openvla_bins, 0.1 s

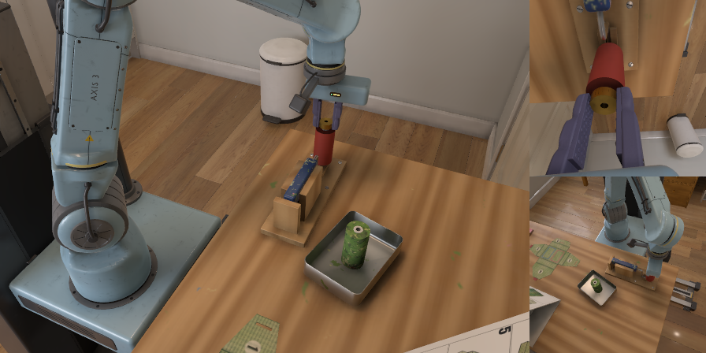R 100 -102 825, 1 74 67, -96 -19 22, 22. Camera 1419, -1 -74 -67

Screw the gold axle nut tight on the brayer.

129 127 129 128 156 153 1
